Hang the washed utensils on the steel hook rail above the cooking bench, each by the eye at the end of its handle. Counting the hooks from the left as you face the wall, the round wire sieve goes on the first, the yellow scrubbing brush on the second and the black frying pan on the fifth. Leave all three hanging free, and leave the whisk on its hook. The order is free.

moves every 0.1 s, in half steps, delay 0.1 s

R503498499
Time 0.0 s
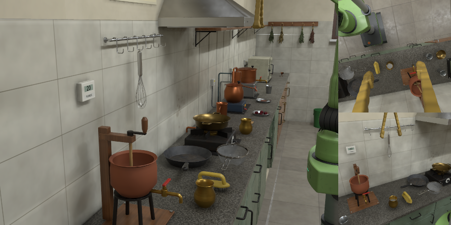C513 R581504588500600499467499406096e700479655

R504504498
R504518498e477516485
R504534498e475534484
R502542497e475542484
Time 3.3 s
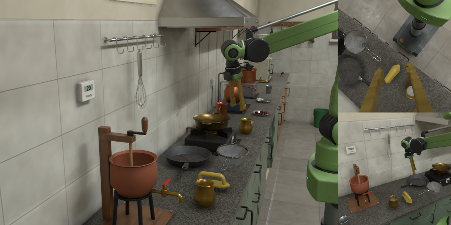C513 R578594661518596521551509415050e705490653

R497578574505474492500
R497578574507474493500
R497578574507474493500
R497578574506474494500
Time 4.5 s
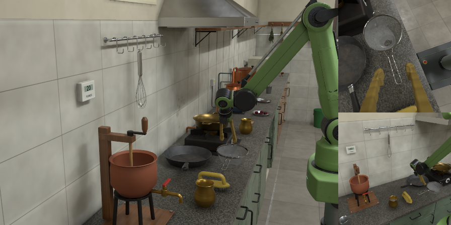C513 R576648708517590541590503456050e661494659

R502572518502486497500
R505562510502490497500
R506544506501494498500
R502526504
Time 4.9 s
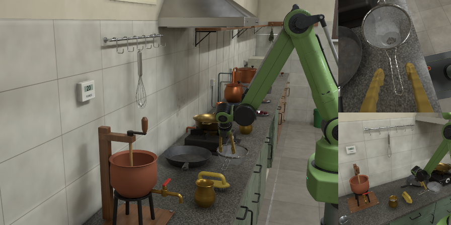C513 R576665713515588544594501466050e645500664

R502510501500498500500
hold
R501498498
hold
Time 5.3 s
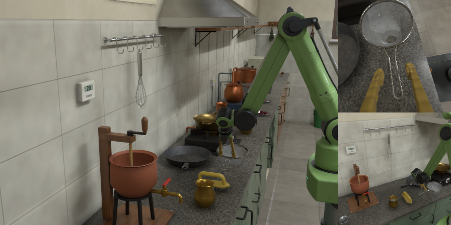C513 R576669714515588545595500468050e641502665

hold
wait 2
R501496498
hold
hold
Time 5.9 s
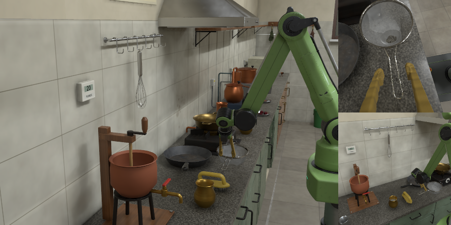C513 R576669714515588545595500468050e641502665

hold
R501506506500502500500
R501518510
R501532517500502500500
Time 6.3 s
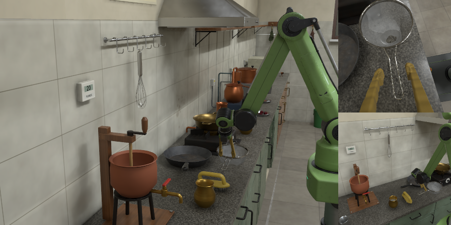C513 R576670714515588544594500467050e640502666

R504540519501502498500
R506540520
R507538519
R507526514
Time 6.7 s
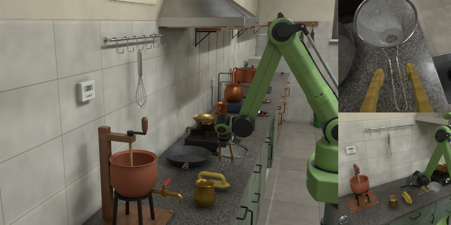C513 R577679719516588545594500466050e631508670

R503516509
R502506504
hold
R503498499
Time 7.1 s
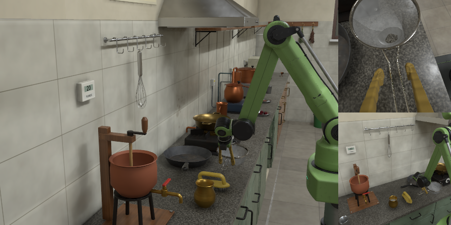C513 R577682721516588545594500466050e627511673

hold
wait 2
R501498498499500502460
R501498498499500502460
R503498499500500500460
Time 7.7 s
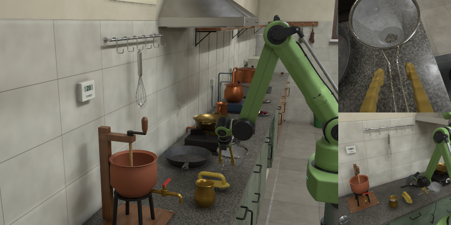C513 R577682720516588544594500466047e627511673

R502498501500500500460
R500498500500500500464
hold
hold
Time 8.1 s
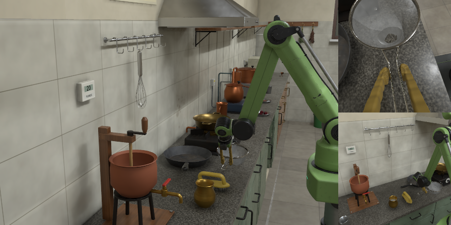C513 R577682721516588544594500466025e627511673

hold
hold
hold
R503488499
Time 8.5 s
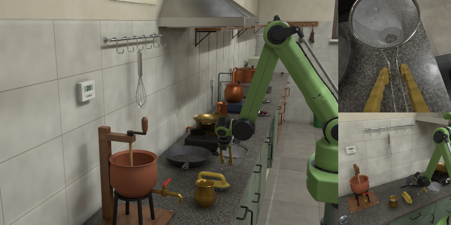C513 R577682720516588544594500466024e627511673

R503474499
R503458499
R499442497500502500500
R492428490501506503500
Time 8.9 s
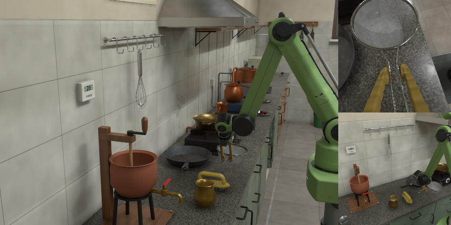C513 R577676720516589543594500466023e632507671

R485418483499508504500
R473416472500512507500
R463420461499518509500
R454422453497522512500
